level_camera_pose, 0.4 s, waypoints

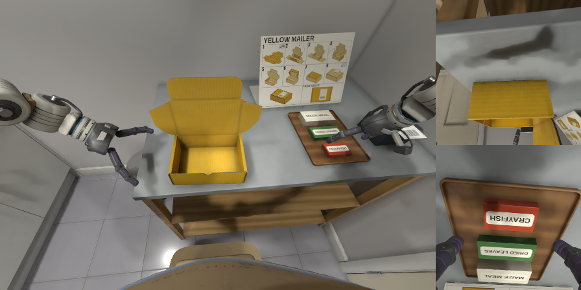R 414 405 345, -5 94 34, -99 0 -13, 103, tips 0 -60 146, 0 60 147. L -217 419 291, 71 71 1, -2 1 100, 126, tips 0 93 133, 0 -93 134. Base. Head -5 52. Camera 1303, 0 79 62, 100 0 0
R603601336495594534401500487103t500500500i500500500 L446605323571571501498501600126t500500500i500500500 B500500500 E500500

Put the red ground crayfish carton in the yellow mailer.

R603605336496594534401500489104 Li500501500
